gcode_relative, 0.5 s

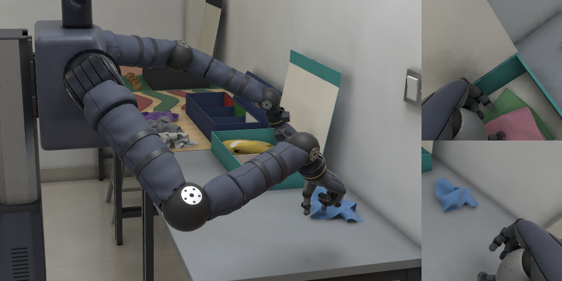R 583 -249 927, -6 24 -97, 96 26 0, 22, tips 15 21 124, 15 73 125, 6 43 74, -10 40 66, -21 39 60. L 711 263 853, -17 -1 -99, -98 -7 17, 22, tips 15 -21 124, 16 -72 126, 6 -43 74, -10 -40 66, -21 -39 60. Base. Camera -38 -1567 1556, 25 92 -31, 97 -25 2

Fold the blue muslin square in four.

T1 G91 G1 X0.0 Y0.0 Z0.0 A0.0 B0.0 C0.0 S21.9
T2 G91 G1 X-4.2 Y-10.7 Z59.9 A0.0 B-6.0 C-6.3 S21.4
